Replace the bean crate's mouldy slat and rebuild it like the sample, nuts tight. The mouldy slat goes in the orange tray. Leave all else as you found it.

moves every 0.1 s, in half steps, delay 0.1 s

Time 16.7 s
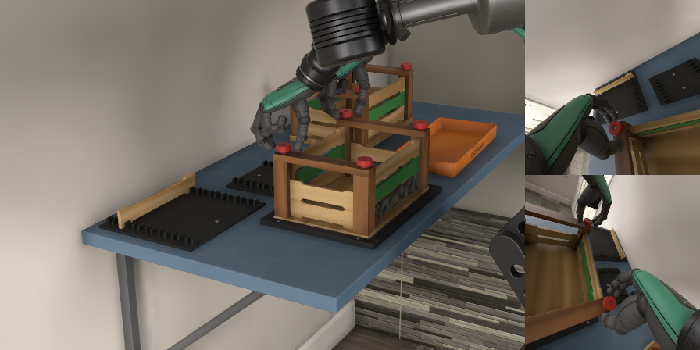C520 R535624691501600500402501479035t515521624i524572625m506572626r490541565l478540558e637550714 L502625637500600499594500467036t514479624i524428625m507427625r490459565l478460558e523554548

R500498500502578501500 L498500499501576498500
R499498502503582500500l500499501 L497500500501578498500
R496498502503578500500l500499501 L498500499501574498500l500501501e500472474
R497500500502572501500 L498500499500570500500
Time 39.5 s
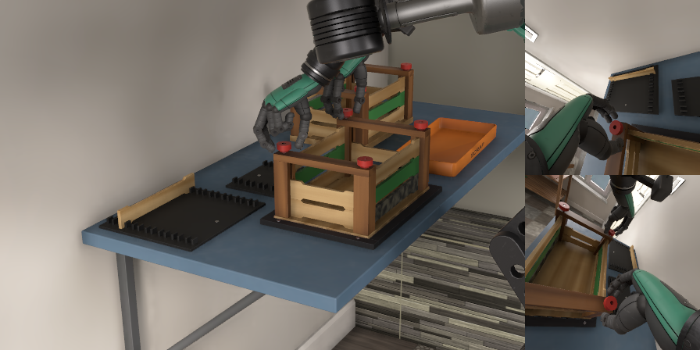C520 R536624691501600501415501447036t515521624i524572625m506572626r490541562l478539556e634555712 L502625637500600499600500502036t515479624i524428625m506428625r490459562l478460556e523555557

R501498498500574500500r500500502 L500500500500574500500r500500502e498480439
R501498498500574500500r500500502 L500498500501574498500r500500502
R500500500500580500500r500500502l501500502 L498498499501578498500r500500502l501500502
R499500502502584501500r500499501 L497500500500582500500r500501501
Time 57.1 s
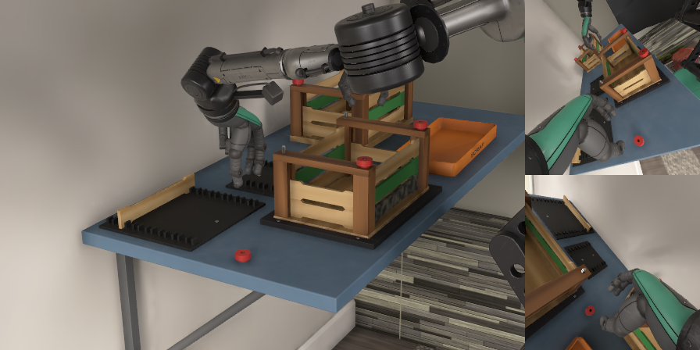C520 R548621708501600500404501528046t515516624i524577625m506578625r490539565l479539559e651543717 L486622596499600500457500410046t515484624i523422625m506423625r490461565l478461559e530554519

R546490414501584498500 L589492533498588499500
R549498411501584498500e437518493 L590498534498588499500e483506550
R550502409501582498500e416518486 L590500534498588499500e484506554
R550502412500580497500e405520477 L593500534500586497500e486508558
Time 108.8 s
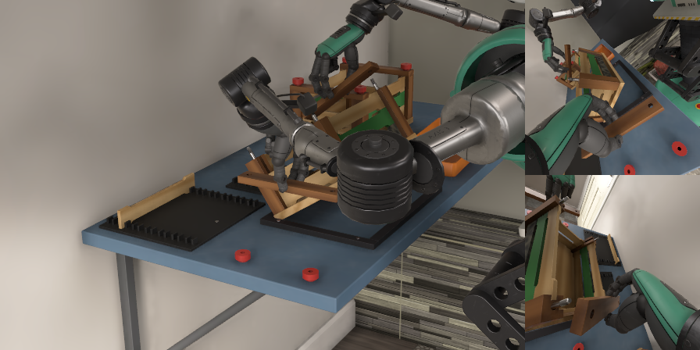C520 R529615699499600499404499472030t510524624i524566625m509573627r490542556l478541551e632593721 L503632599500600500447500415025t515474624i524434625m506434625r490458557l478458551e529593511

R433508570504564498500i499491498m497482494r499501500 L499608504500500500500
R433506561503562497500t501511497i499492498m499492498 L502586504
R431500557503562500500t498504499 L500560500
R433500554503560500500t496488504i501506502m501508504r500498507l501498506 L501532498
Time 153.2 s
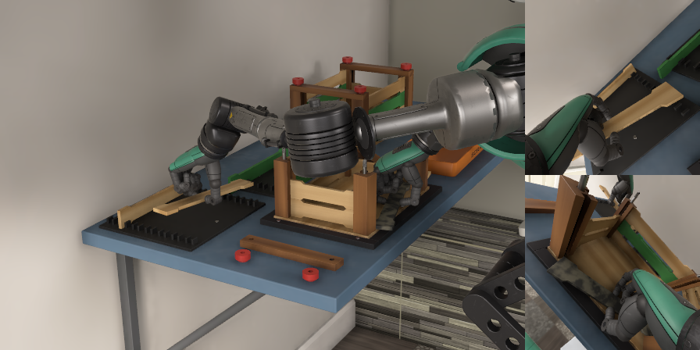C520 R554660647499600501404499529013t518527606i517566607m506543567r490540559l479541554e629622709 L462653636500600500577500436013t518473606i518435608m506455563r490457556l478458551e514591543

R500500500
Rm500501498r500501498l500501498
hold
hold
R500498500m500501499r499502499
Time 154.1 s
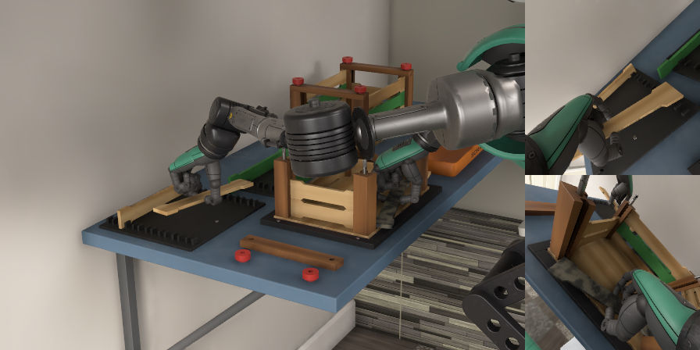C520 R554659647499600501404499528013t518527607i517566608m506545562r490543556l478542551e628622709 L461653636500600500577500436013t518473606i518435608m506455563r490457556l478458551e514591543

R500480500500490500500
R500480500500488500500
R501480498500486500500
R501480498500486500500
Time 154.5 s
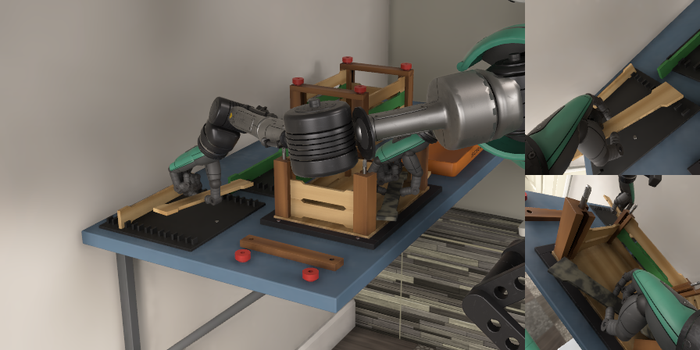C520 R554655647499600502403499522013t518527607i517566608m506545562r490543556l478542551e628620710 L461653636500600500577500436013t518473606i518435608m506455563r490457556l478458551e514591543

R500482500499488502500
R500488500
R502494501500498500500
hold
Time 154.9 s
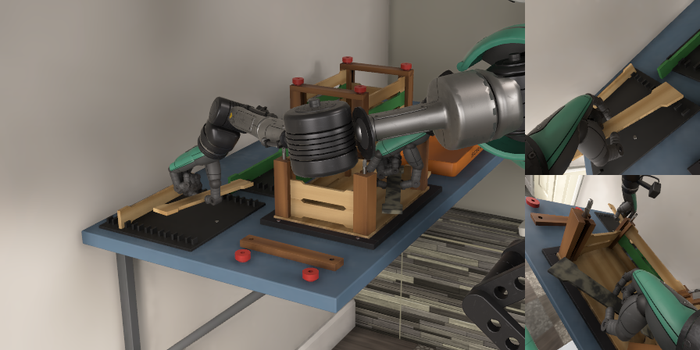C520 R554652647498600501401498514013t518527607i517566608m506545562r490543556l478542551e629617712 L462653636500600500577500436013t518473606i518435608m506455563r490457556l478458551e514591543

R500500500
R500498500
R500484500500498500500
R496466502500494500500
R493446502500480500500
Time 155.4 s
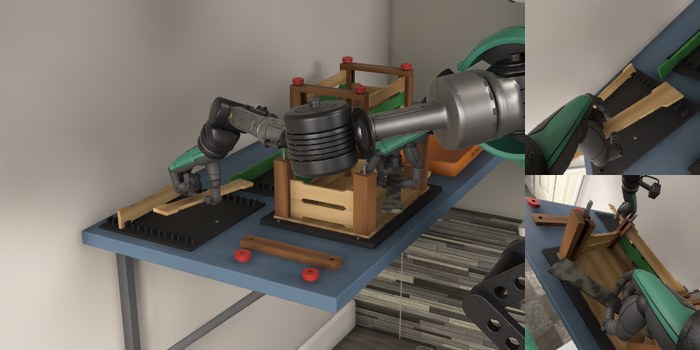C520 R554650647499600501401499514013t518527607i517566608m506545562r490543556l478542551e629617712 L461653636500600500577500436013t518473606i518435608m506455563r490457556l478458551e514591543

R492430504500468500500e498456522
R490418510500480500500e488452518
R486414517500500500500
R481420531500512500500
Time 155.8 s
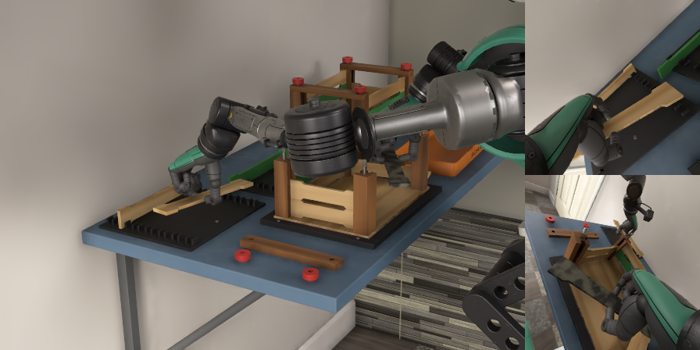C520 R553639648498600501400498499013t518527607i517566608m506545562r490543556l478542551e627609715 L461653636500600500577500436013t518473606i518435608m506455563r490457556l478458551e514591543

R475426544500514500500
R464434551500510500500
R452442546
R437460521500504500500
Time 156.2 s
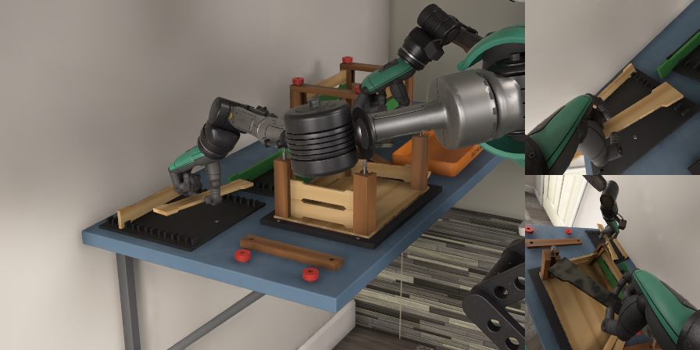C520 R548622655498600501400498506013t518527607i517566608m506545562r490543556l478542551e624603716 L461653636500600500577500436013t518473606i518435608m506455563r490457556l478458551e514591543

R426478497500504500500
R439494499500508500500
R464500520500514500500
R506502546500516500500e529494515
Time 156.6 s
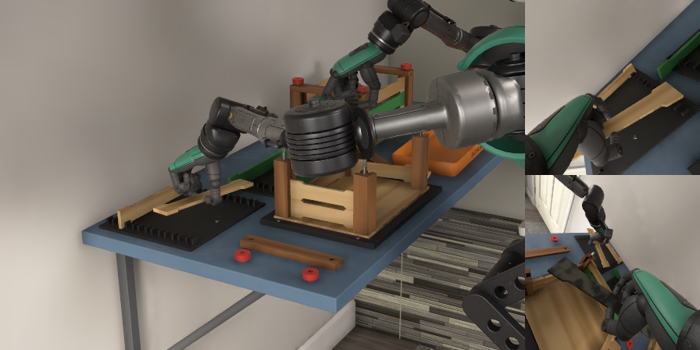C520 R534615659499600501401499510013t518527607i517566608m506545562r490543556l478542551e614600713 L461653636500600500577500436013t518473606i518435608m506455563r490457556l478458551e514591543

R538500567500514503500e566492530
R556500574500512503500
R560502572500512500500
R559500571500512497500
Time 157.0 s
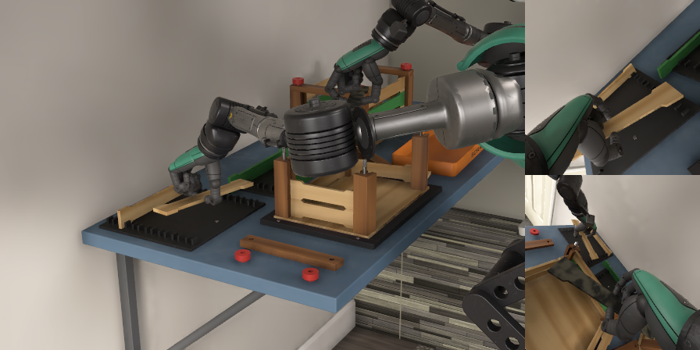C520 R539616671498600501402498520013t518527607i517566608m506545562r490543556l478542551e625599718 L462653636500600500577500436013t518473606i518435608m506455563r490457556l478458551e514591543

R559500571500512497500
R562500570500510500500
R562500570500510500500t499503499
R560500569498510499500
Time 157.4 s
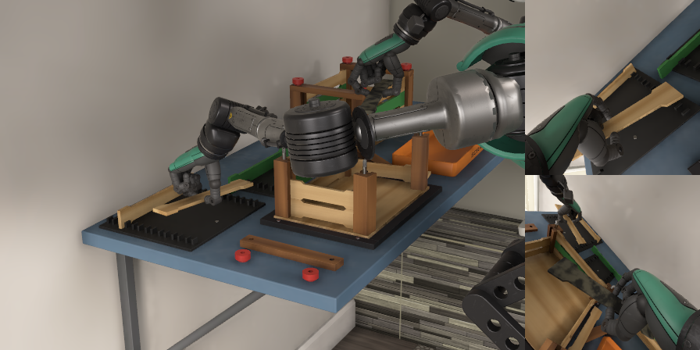C520 R551616686499600501404499528013t518527607i517566608m506545562r490543556l478542551e645596721 L461653636500600500577500436013t518473606i518435608m506455563r490457556l478458551e514591543

R560498569498512499500
R560500569498512499500
R559500571501510498500
R559500571501510498500 Lt501498499
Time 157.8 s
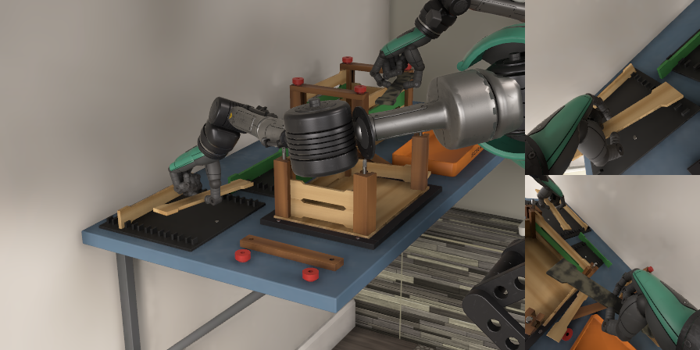C520 R564616701499600500407499536013t517527607i517566608m506545562r490543556l478542551e667588719 L461653636500600500577500436013t518473606i518435608m506455563r490457556l478458551e514591543

R562502570498510499500
R560512569498510499500e579438453
R560522566500510500500e565450452
R555536560500508500500
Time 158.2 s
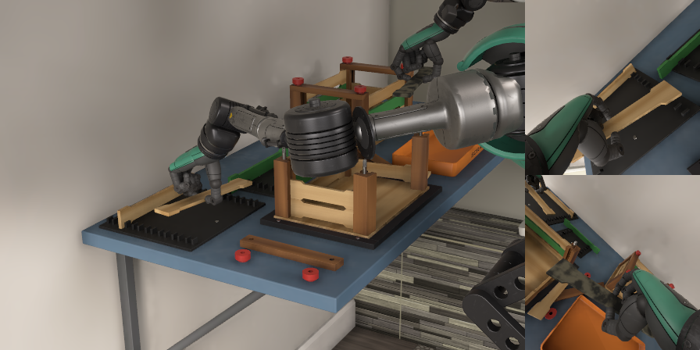C520 R577617716500600500409500542013t517527607i517566608m506545562r490543556l478542551e685574711 L462653636500600500577500436013t519473607i518435608m506455563r490457556l478458551e514591543

R553548556
R549562547500502500500
R544568541
R539574534500502500500
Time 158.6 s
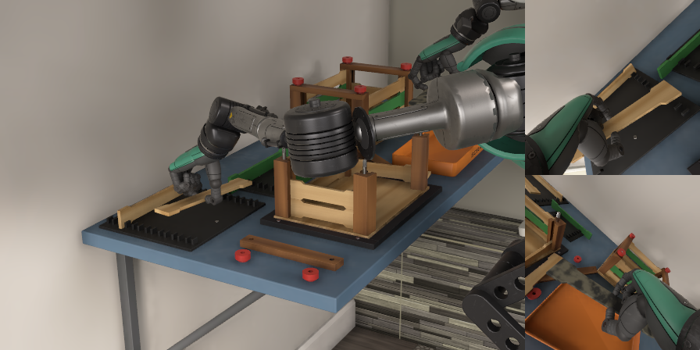C520 R587625726500600500411500546013t517527607i517566608m506545562r490543556l478542551e693567702 L461653636500600500577500436013t519473607i518435608m506455563r490457556l478458551e514591543

R533578529
R525578520
R516572513
R506558505
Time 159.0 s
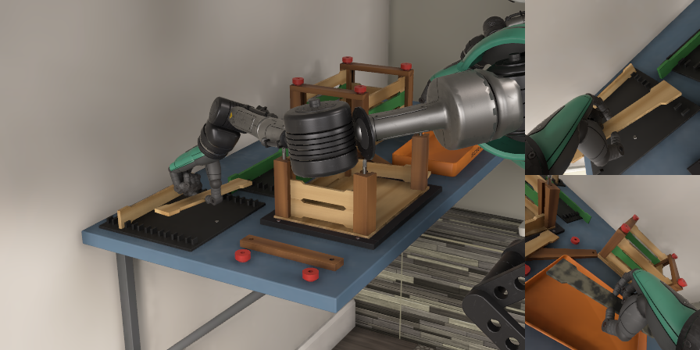C520 R595643734500600500411500546013t517527607i517566608m506545562r490543556l478542551e694565701 L462653636500600500577500436013t519473607i518435608m506455563r490457556l478458551e514591543

R502544501
R500522500
hold
hold
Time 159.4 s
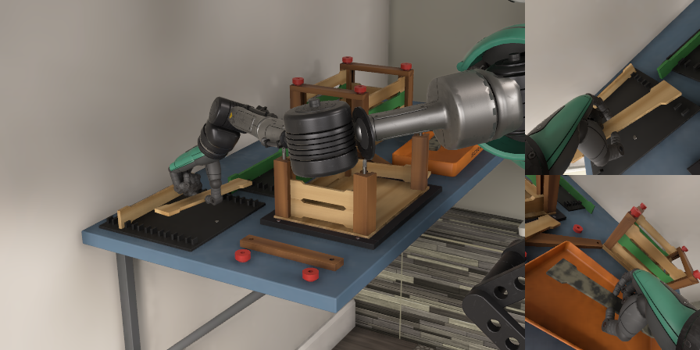C520 R596653734500600500411500546013t517527607i517566608m506545562r490543556l478542551e692568704 L462653636500600500577500436013t519473607i518435608m506455563r490457556l478458551e514591543

Lt499498499
hold
hold
hold
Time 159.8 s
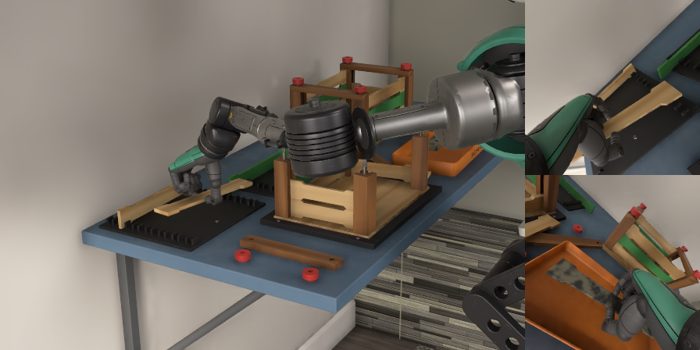C520 R596653734500600500411500546013t517527607i517566608m506545562r490543556l478542551e692568704 L462653636500600500577500436013t518473607i518435608m506455563r490457556l478458551e514591543

R500498500
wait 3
R500512500
R500526500
R500534500
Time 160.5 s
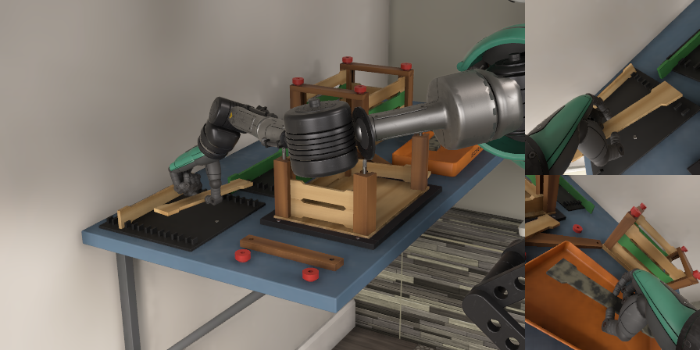C520 R596654734500600500411500546013t517527607i517566608m506545562r490543556l478542551e692568704 L462653636500600500577500436013t518473607i518435608m506455563r490457556l478458551e514591543

R498532499
R498524499
R501516498
R500512500
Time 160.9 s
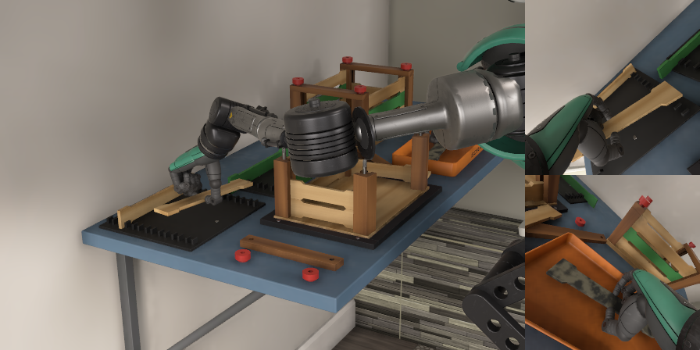C520 R596660734500600500411500546013t517527607i517566608m506545562r490543556l478542551e690571706 L462653636500600500577500436013t518473607i518435608m506455563r490457556l478458551e514591543

R500512500
hold
hold
hold
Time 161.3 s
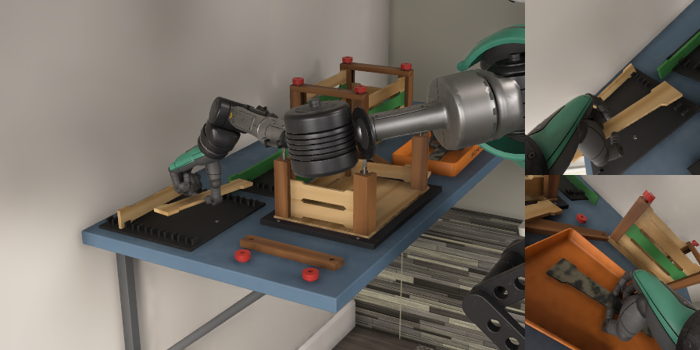C520 R596663734500600500411500546013t517527607i517566608m506545562r490543556l478542551e689572707 L462653636500600500577500436013t518473607i518435608m506455563r490457556l478458551e514591543

R501500498
R500502500
R500502500
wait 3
Rt500502499
R500498500t500501500i500498500
Rt500499500i500501500
Rt500498500
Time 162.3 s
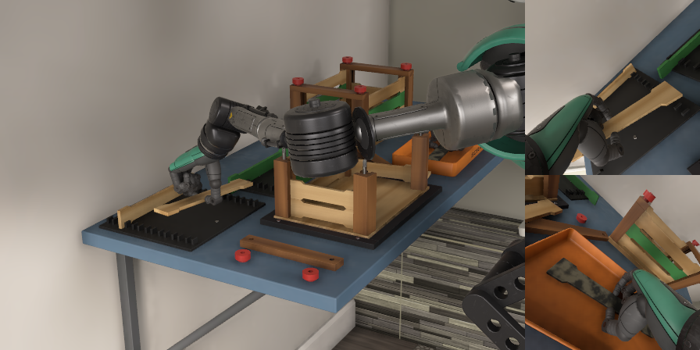C520 R596663734500600500411500546014t517527607i517566608m506545562r490543556l478542551e689572707 L462653636500600500577500436013t518473607i518435608m506455563r490457556l478458551e514591543

Rt500498500i500502500
R501496498t500497500i500503500
R501480498t499495500i499506500m500499502r500499501l500499501
R500462500t499494500i499507500m500499506r500499502
R500442500r500498506l500499504
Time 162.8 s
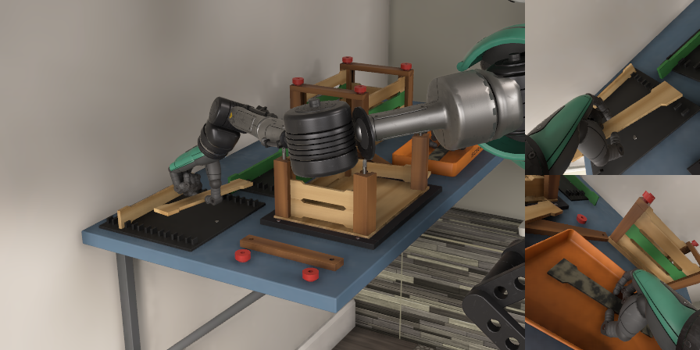C520 R596662734500600500411500546020t517523607i517570608m506545563r490543556l478542551e690571706 L462653636500600500577500436013t518473607i518435608m506455563r490457556l478458551e514591543

R500430500m500500506r500499504l501497505e519480479
R500436500m500500506r500497504l501499506
R500450500r500499505
R501474498m500500503l500501503
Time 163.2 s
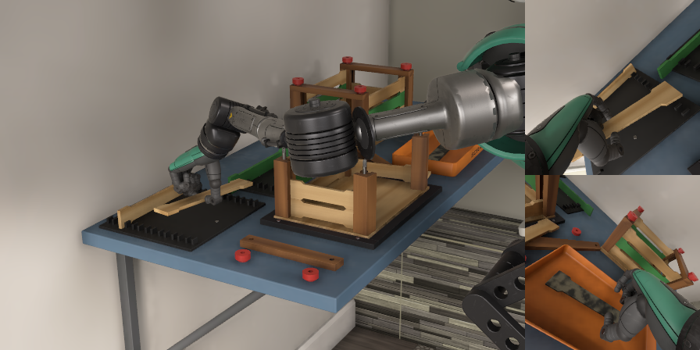C520 R596649734500600500411500546026t516519607i516575608m506544571r490541561l478539556e693567703 L461653636500600500577500436013t518473607i518435608m506455563r490457556l478458551e514591543

Rm500500502r500501503l500500502
hold
Rr500500501
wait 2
Rt500499501i500502502
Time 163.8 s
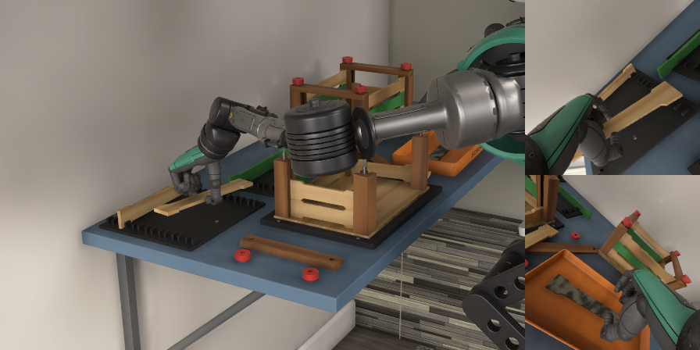C520 R596645734500600500411500546026t516519607i516575608m506544574r490540566l478539559e694566702 L462653636500600500577500436013t518473607i518435608m506455563r490457556l478458551e514591543

Rt501495508i500508510m499500511
Rt502485515i502519516m499512533
Rt501476515i504525513m499541547
Rt498476508i507520506m501556538
Rt498484501i504508501m501544519 Lt498498499
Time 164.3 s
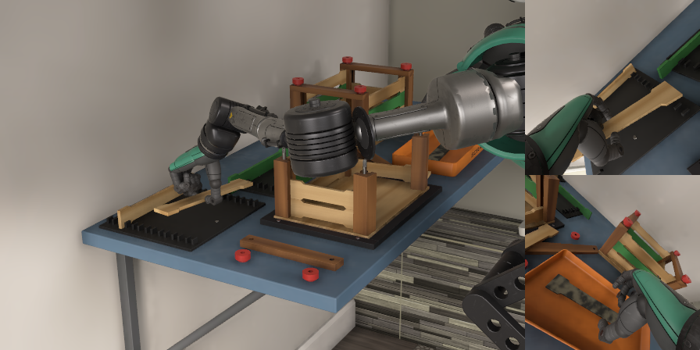C520 R596645734500600500411500546056t518504622i518595624m505555608r490540566l478539559e694566702 L462653636500600500577500436013t518473607i518435608m506455563r490457556l478458551e514591543

Rt498492499i504504500m501529503
hold
hold
hold
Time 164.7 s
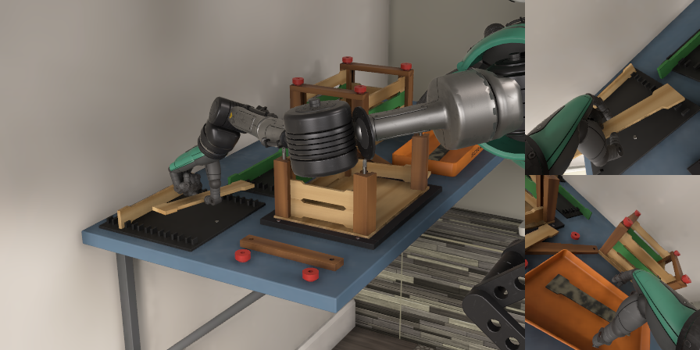C520 R596645734500600500411500546096t515487623i523605624m506605626r490540566l478539559e694566702 L462653636500600500577500436013t517473607i518435608m506455563r490457556l478458551e514591543

hold
R500476500500496500500t500506502i500490502m500494500
R500450500500490500500t500511502i500485502m500489500
R500420500500474500500t500511501i500485501m500489500
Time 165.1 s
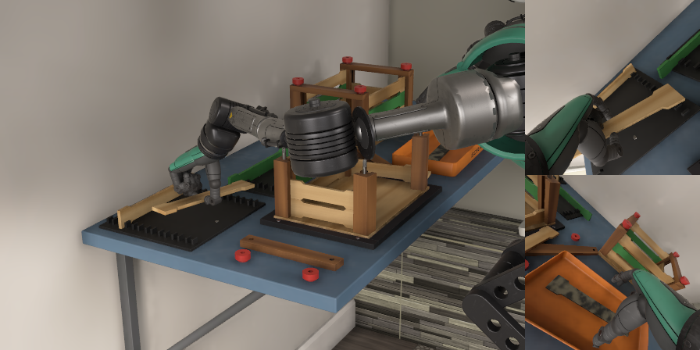C520 R596642734500600500410500545096t515490624i524600625m506603626r490540566l478539559e694565701 L461653636500600500577500436013t516473607i518435608m506455563r490457556l478458551e514591543

R498400499500456500500t500512500i500490500m500489500
R493390487499444502500t500509500i500491500m500488500
R488398470499436502500t500511500i500490500m500488500
R477426440499432502500t500512500i500491500m500488500
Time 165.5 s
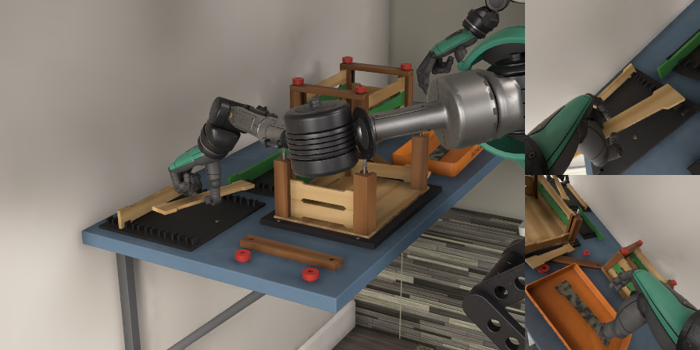C520 R595622733500600501401500514067t515504625i524585626m506588626r490540566l478539559e697564698 L462653636500600500577500436013t516473607i518435608m506455563r490457556l478458551e514591543

R467458414497432500500i500497500m500495500 Lt501498498
R460484393498432499500t500503500i500498500m500496500
R456496385498432499500t500498500m500499500
R456500382500432500500t500502499i500496499m500497499r500500499
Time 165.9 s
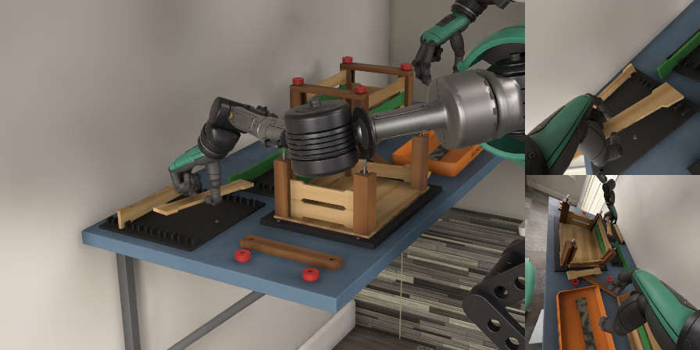C520 R588614714500600501406500466051t515514625i524579626m506580626r490540566l478539559e692570704 L462653636500600500577500436013t517473606i518435608m506455563r490457556l478458551e514591543

R456500382499434502500t500501500i500499500m500499500r500500501
R456500382497434500500t500503500i500499500m500498500r500501500
R455500384498434499500i500502500m501500500r500500501
R457502388500436500500e375558540
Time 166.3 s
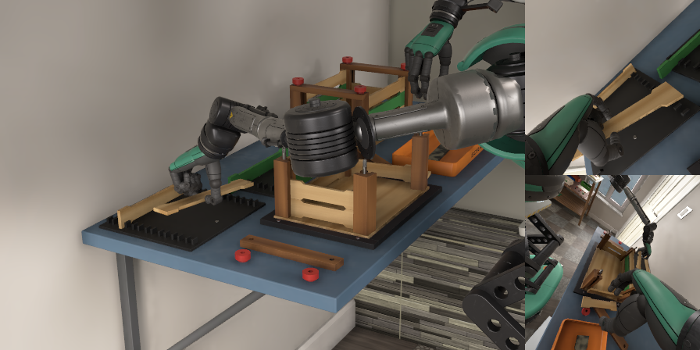C520 R578614689500600500433500426048t515515624i524577626m506578625r490540566l478539559e677581715 L462653636500600500577500436013t518473606i518435608m506455563r490457556l478458551e514591543

R459508398499442502500m500501500e379546526
R472518423499456502500
R482526452498474499500
R494518479498488499500
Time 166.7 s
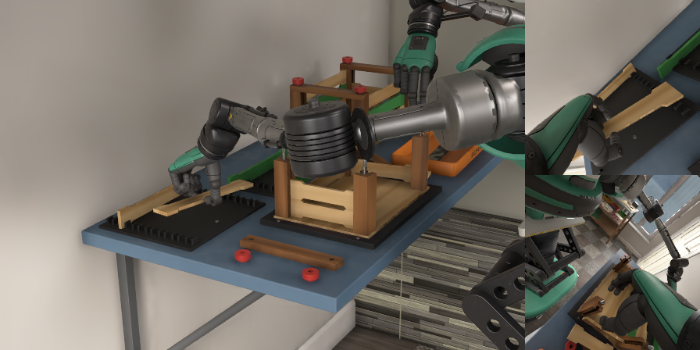C520 R571617671500600501465501406048t515515625i524579625m506579625r490540566l478539559e653591722 L461653636500600500577500436013t518473606i518435608m506455563r490457556l478458551e514591543

R499508494499496502500
hold
hold
R501510498t500503500i500497500m500497500
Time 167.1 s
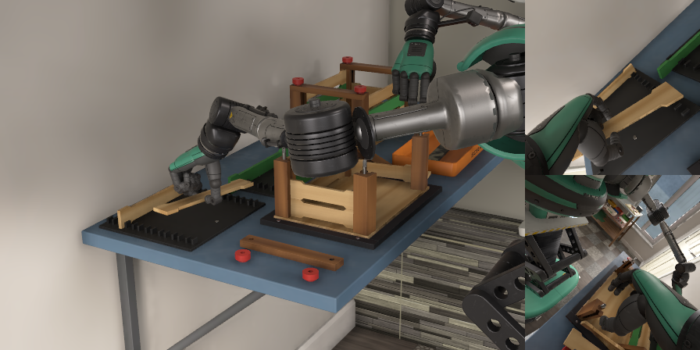C520 R570619669500600500468500405048t515516625i524579625m506579625r490540566l478539559e650593722 L462653636500600500577500436013t518473606i518435608m506455563r490457556l478458551e514591543

R501524498t500504500i500498500m500498500r500500499
R501532498t500508499i500496500m500496499r500500497l501500498
R500534500t500501500i500499500m500499500r500500499l501500500
R500536500i500499500m500499500r500500501
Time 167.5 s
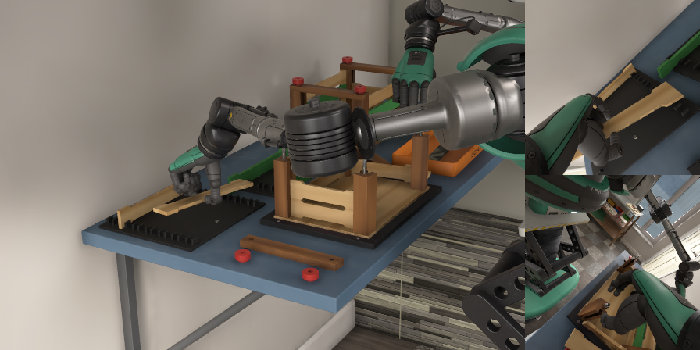C520 R570624669500600500468500405040t515521624i524576625m506576625r490540565l479539558e651594721 L461653636500600500577500436013t518473606i518435608m506455563r490457556l478458551e514591543

R500536500500502500500
R501534498l500500501
R501528498
R500516500
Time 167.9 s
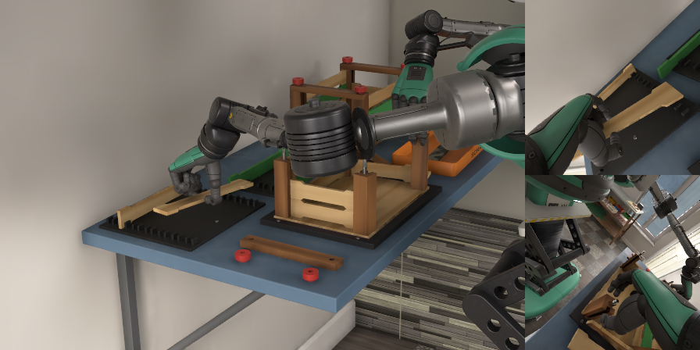C520 R570632669500600500467500406042t515519625i524575625m506575625r490540566l479539560e652596721 L462653636500600500577500436013t518473606i518435608m506455563r490457556l478458551e514591543

hold
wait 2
Rt500506500i500494500m500495500
Rt500511500i500489500m500489500
Rt500504500i500498500m500498500r500500499l500500499
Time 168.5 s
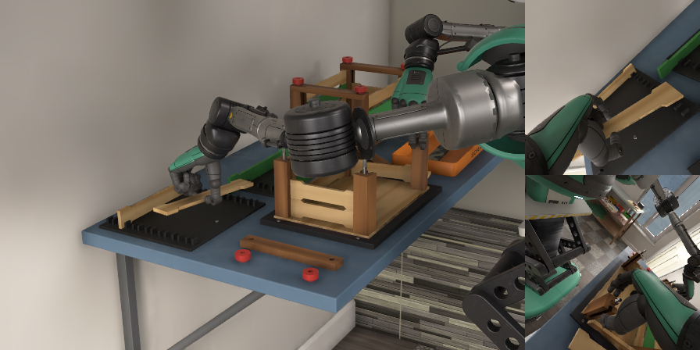C520 R570633669500600500467500406040t515520625i524574625m506574625r490540566l479539560e653597721 L462653636500600500577500436013t518473606i518435608m506455563r490457556l478458551e514591543

Rt500501500i500499500m500499500l500499500
Ri500496500m500496500
Rt500505499i500496499m500496499l501500500
Rt500509498i499495499m500495499r500501498l501501498
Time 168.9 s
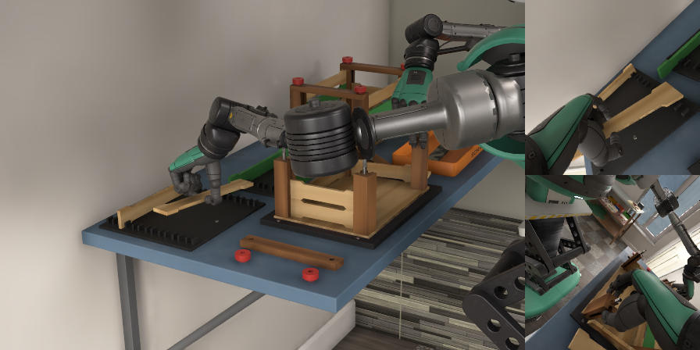C520 R570633669500600500467500406029t515525625i524569626m506569625r490540566l479539560e653597721 L462653636500600500577500436013t518473606i518435608m506455563r490457556l478458551e514591543

Rt500501500i500499500m500499500r500500501l500501500
Rt500504499i499496499m500497499r500501500
Rt501508499i499494499m500495499r500500497l500500498
Rt501509498r500500497
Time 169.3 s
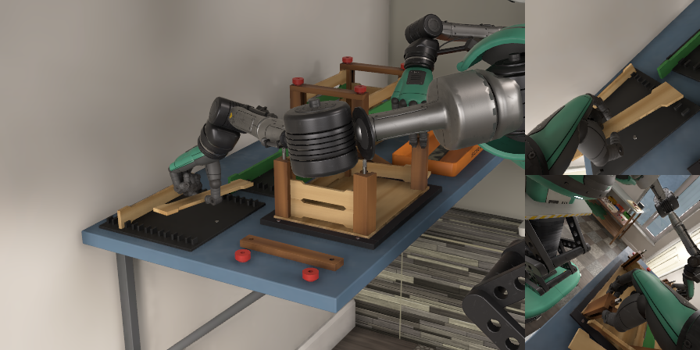C520 R570633669500600500467500406026t515525624i524566625m506567625r490540566l479539559e653597721 L461653636500600500577500436013t518473606i518435608m506455563r490457556l478458551e514591543

Rr500500497
Rr500500497l501501498
Rl501501498
Rr500500497l501501498
